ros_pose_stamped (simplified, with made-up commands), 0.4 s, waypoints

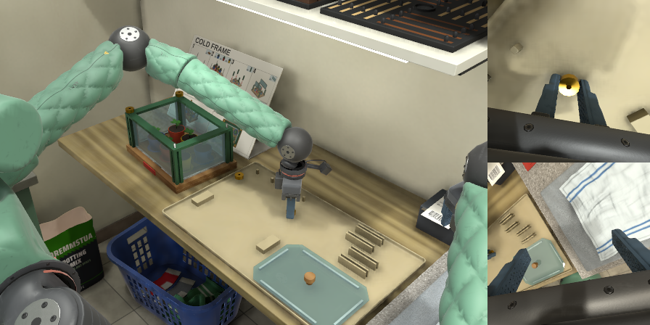R 679 -558 308, 31 14 -94, -27 -94 -23, 110. L 779 -40 19, 0 0 -100, -74 -67 0, 25. Base. Camera -43 -835 920, 53 64 -55, 77 -64 0
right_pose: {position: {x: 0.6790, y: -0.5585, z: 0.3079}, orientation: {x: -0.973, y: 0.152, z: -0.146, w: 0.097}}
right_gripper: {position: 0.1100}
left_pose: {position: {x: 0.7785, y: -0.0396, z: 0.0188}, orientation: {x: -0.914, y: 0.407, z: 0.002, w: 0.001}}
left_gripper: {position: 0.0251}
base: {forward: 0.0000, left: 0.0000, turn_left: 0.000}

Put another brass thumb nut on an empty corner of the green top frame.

right_pose: {position: {x: 0.6788, y: -0.5583, z: 0.3081}, orientation: {x: -0.973, y: 0.152, z: -0.146, w: 0.097}}
left_pose: {position: {x: 0.7795, y: -0.0352, z: 0.0268}, orientation: {x: -0.914, y: 0.407, z: 0.001, w: 0.001}}
left_gripper: {position: 0.0000}
